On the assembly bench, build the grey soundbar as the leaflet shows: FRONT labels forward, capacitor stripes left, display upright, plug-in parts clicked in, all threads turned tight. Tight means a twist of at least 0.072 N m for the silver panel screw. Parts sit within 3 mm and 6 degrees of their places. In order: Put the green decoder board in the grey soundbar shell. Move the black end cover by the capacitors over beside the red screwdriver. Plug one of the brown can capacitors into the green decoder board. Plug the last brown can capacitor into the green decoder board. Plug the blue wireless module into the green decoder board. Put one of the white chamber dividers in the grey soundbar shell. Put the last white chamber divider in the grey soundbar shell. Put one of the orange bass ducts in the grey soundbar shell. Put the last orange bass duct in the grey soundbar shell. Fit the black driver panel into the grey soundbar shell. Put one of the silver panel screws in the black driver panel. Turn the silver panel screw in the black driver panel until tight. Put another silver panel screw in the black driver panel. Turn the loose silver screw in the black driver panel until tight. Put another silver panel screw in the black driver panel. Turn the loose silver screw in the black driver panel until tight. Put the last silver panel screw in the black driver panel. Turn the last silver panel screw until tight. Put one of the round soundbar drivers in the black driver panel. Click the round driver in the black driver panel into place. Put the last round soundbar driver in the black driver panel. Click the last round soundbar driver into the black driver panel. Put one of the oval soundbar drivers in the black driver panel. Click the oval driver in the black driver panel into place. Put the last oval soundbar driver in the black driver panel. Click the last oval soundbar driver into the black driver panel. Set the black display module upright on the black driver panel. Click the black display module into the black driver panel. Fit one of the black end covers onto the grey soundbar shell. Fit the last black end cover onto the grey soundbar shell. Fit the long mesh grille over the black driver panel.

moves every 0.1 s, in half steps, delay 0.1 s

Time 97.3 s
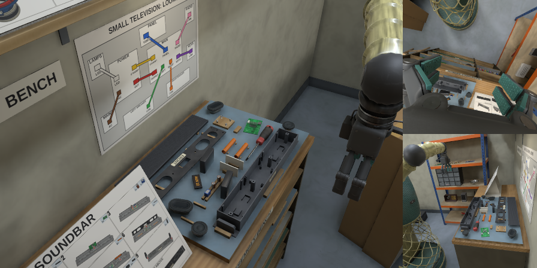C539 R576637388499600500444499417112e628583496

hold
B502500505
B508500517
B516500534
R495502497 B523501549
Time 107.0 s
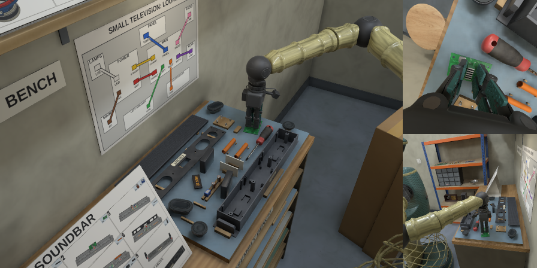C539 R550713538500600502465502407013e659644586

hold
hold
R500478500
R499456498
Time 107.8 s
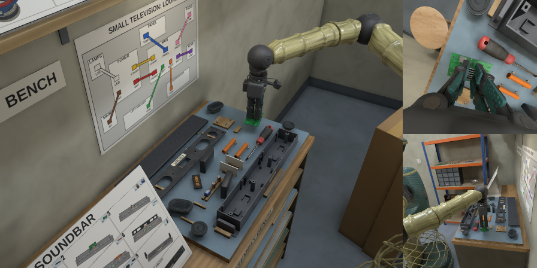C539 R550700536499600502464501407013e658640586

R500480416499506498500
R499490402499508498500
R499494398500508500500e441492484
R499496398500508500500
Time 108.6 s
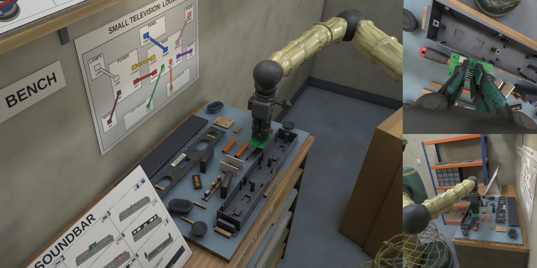C539 R549697494500600501453501412013e634634578

R499504398498508501500e427494467
R499504402497508499500e428492464
R498502417497508499500e439492467
R499502432498506501500e450494470
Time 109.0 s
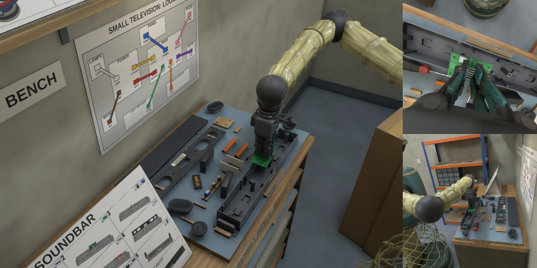C539 R549697473500600500448501415013e619632570

R501502456
R502500474
R501500488
R499500494500502500500
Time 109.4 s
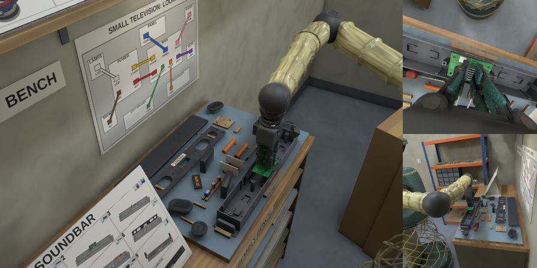C539 R549698467500600500447500415013e614631567

hold
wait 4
R501498497
R499500498
R492512502
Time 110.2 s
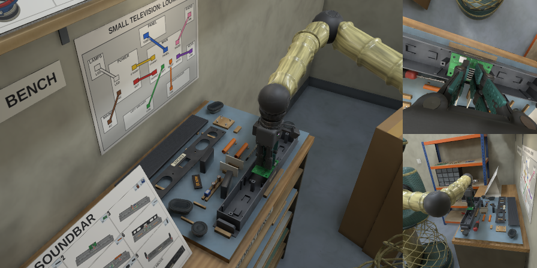C539 R549698466500600500446500416013e613631567

R487526505
R490536503
R496536502501500502500
R500528500
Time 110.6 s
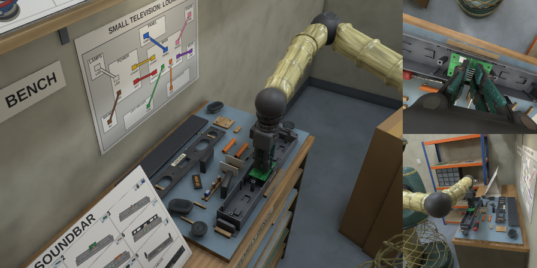C539 R547705467500600500446500416013e612634567

R500518500
R500514500
R502510499
R502506499
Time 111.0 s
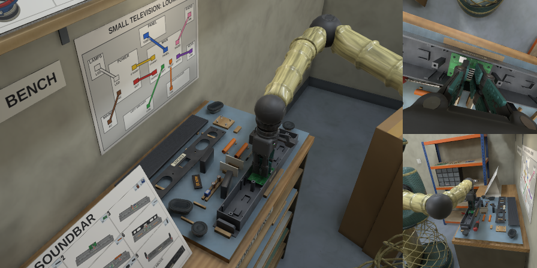C539 R547708467499600500446500416013e612635567

hold
hold
R502500499
R502498499500500500510
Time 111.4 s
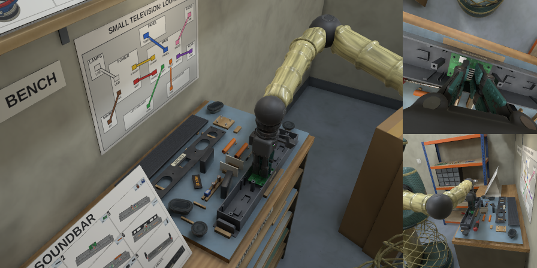C539 R547708467499600501446500416013e612635567

hold
hold
hold
R500496500
R499480498e500498500
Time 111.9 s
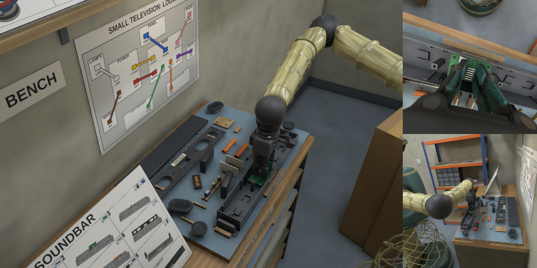C539 R547708467499600501446500416023e612635567

R499462498500502500500e502490499
R494452497500510500500e502482499
R484454495500520500504
R469466489500538500500
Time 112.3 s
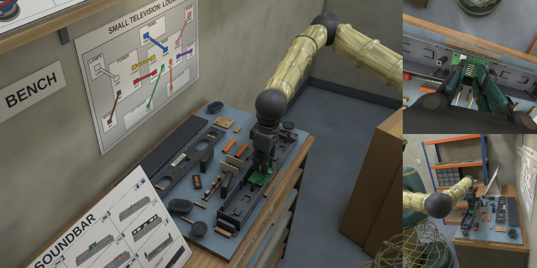C539 R546699467499600500440500420026e612631566

R456482483500556500506
R446490479499570498500
R440492478500578500504e458490468
R440496478500580500500e456494465
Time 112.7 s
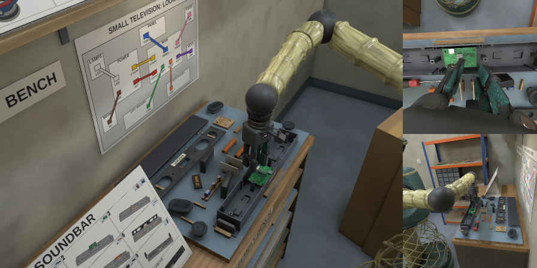C539 R536696464500600500412500452034e604628560

R441500480500576500500e459496466
R447502481501570502500
R454502482501560502504
R465502485499548503500
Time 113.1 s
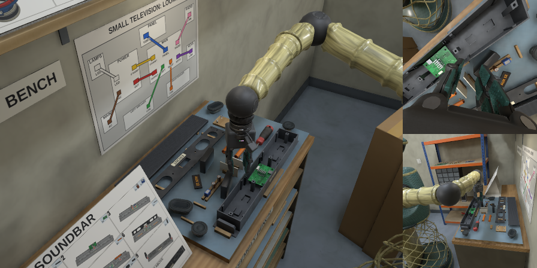C539 R524696459501600500400501505039e596626553

R472502490499538503500
R481502494500526500500
R489500497500514500500
R495500498
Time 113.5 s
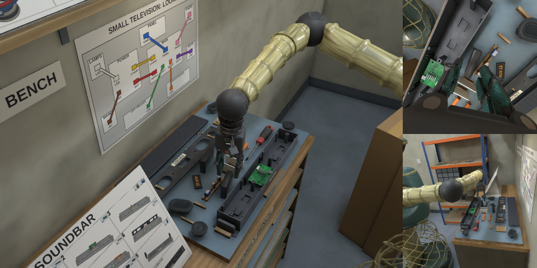C539 R518697458501600500404501529040e593626550

R499500498
hold
hold
R500500500500502500500
hold
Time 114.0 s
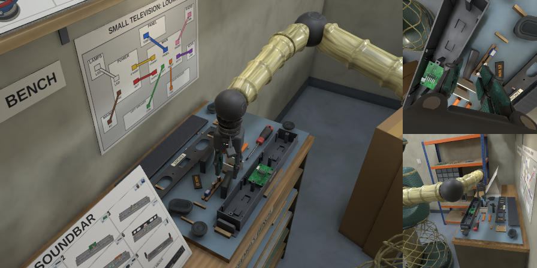C539 R518697457500600500405500531040e593626550

hold
hold
R501498497
R502502499500500500489
R503516501
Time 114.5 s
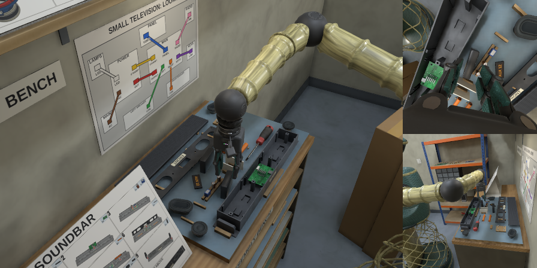C539 R518697457500600500405500531038e593626550

R505530504500502500490
R502530504
R501522502e500518504
R502512499
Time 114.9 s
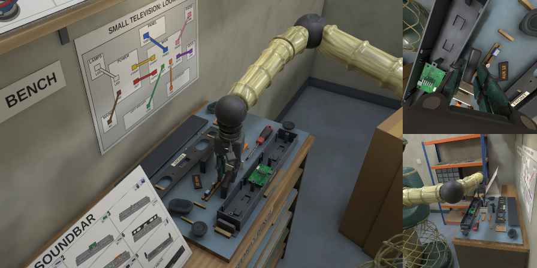C539 R519702458500600500405500532028e593629551

hold
hold
R499498498500500500483
hold
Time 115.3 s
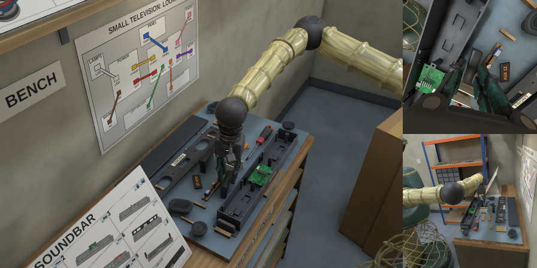C539 R519703458500600499405500532027e593629551

hold
hold
hold
R500500500
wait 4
R500500500
R501502502
hold
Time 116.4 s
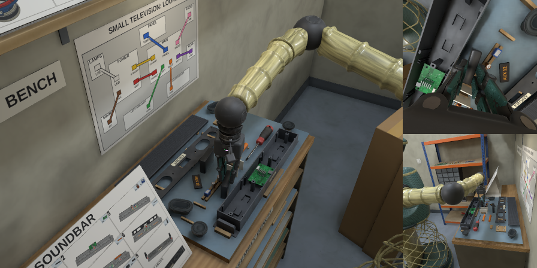C539 R519703458500600499405500532020e593630551

hold
hold
R499498498
R500496500
R500494500
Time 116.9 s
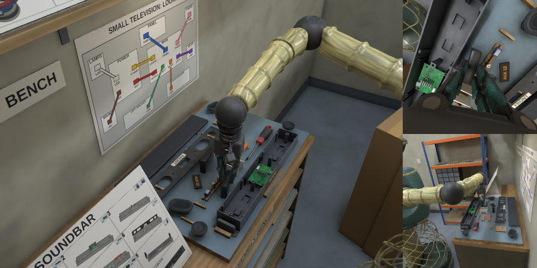C539 R519703458500600499405500532020e593629551

R502492499
R501474497
R499456498
R500444500
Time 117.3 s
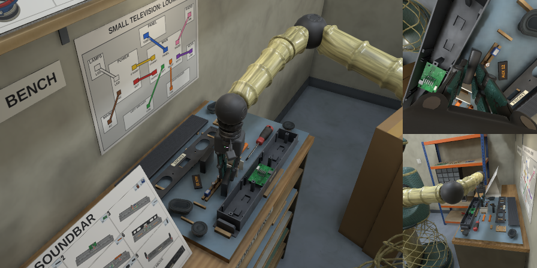C539 R519696458500600499405500532020e594627551

R501440502
R506442511
R511452524
R519476551e540502535
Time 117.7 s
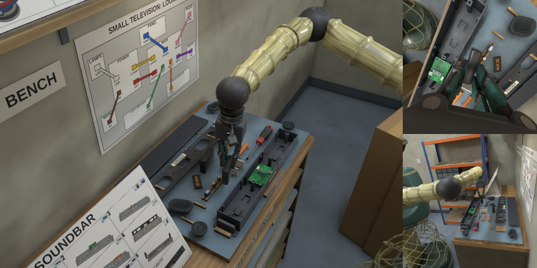C539 R520686461500600499405500532020e597621553

R528502576
R534516593
R536518596
R536518596
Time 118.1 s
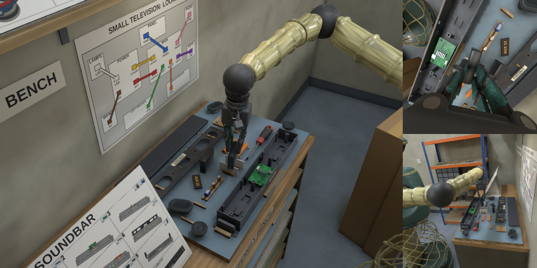C539 R528688482500600499405500532020e611624565

R535518595e579528553
R536518596
R536520599
R535518597
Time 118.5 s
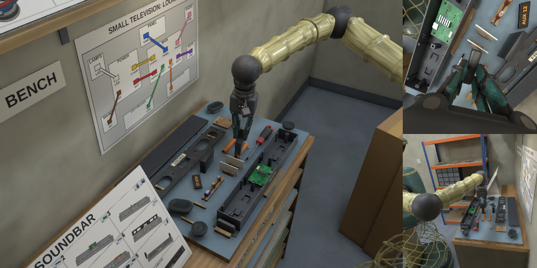C539 R534692501500600499405500532020e629630575

R535518595
R535516595
R534518593e577526529
R530518580e564526522
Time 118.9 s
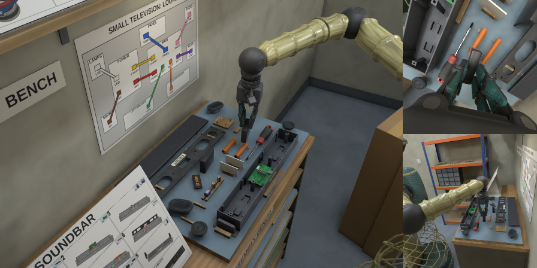C539 R543696524500600499405500532020e646635582

R523518560
R512520535
R505518513
R501512502
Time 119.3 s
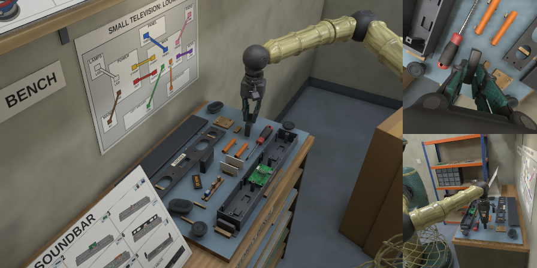C539 R545701531500600500405500532020e652637584

hold
hold
hold
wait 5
R501504497
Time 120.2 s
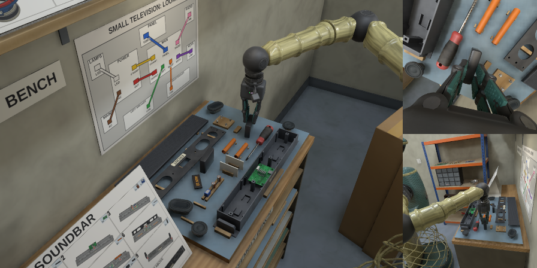C539 R545701531500600500405500532020e653638584

R501510497
R499512498
R499508498
R500504500
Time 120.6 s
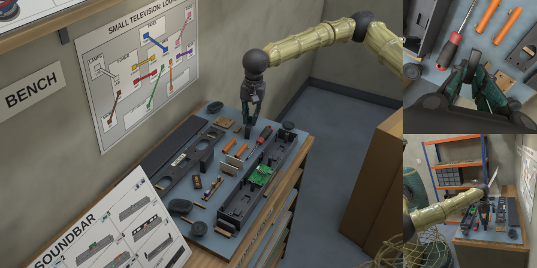C539 R545703530500600500405500532020e652638584

hold
hold
R499500498500500500511
hold
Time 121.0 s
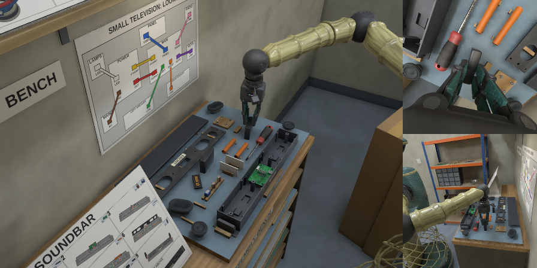C539 R545703531500600499405501532020e652638584

hold
R502500499
R500488496
R497468490503500501500
